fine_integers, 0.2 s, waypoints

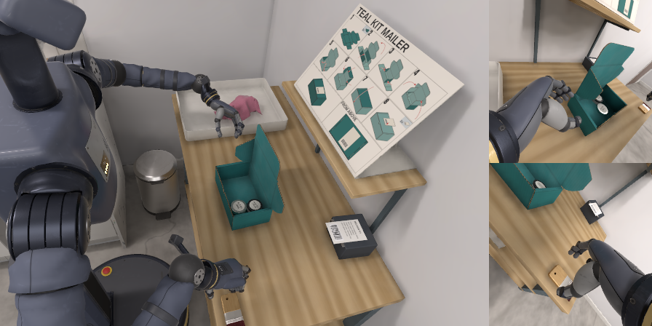R 368 -245 93, 2 -10 -99, 95 31 -1, 77, tips 15 1 124, 24 93 125, 6 93 125, -10 41 66, -21 39 60. L 496 275 154, -16 -80 -57, -98 19 0, 45, tips 15 -17 125, 21 -77 125, 4 -77 126, -12 -78 121, -28 -79 109. Base. Camera 258 -550 920, 24 64 -73, 96 -27 9
36760,-24468,9344,17953,24821,-1120,7688,1475,81,12428,2366,9266,12545,649,9272,12536,-1011,4058,6587,-2099,3927,5958,49631,27450,15415,14525,-17664,7549,4527,1498,-1673,12463,2092,-7705,12512,367,-7694,12568,-1208,-7751,12122,-2771,-7916,10921,0,0,0

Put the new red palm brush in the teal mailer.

37145,-26966,8039,19776,23249,-1375,7728,1484,31,12433,2369,9261,12548,644,9347,12534,-1013,4048,6501,-2135,3927,5899,49636,27449,15411,14525,-17669,7555,4572,1481,-1678,12466,2086,-7707,12599,371,-7700,12564,-1205,-7756,12118,-2746,-7962,10869,6,-1,0
